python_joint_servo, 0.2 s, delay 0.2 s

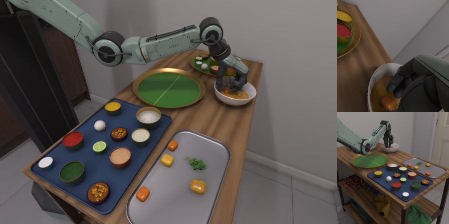R joints -37 45 65 6 -72 -9, 671 488 51, 0 1 -100, 70 72 0, 35, tips 20 30 149, 31 83 150, 8 83 149, -13 48 79. Torso joints 612. Base. Camera 874 -172 456, -46 60 -65, 77 63 4
arm.servo_j([-0.638, 0.778, 1.128, 0.105, -1.264, -0.158])
arm.gripper.move(0.035)
arm.move_thumb(0.020, 0.030, 0.149)
arm.move_index(0.031, 0.083, 0.150)
arm.move_middle(0.008, 0.083, 0.149)
arm.move_ring(-0.013, 0.048, 0.079)
torso.move(0.612)
base.move(0.000, 0.000, 0.000)

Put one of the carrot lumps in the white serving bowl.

arm.servo_j([-0.628, 0.786, 1.169, 0.110, -1.316, -0.161])
arm.move_index(0.031, 0.084, 0.150)
arm.move_middle(0.008, 0.084, 0.150)
arm.move_ring(-0.013, 0.048, 0.080)
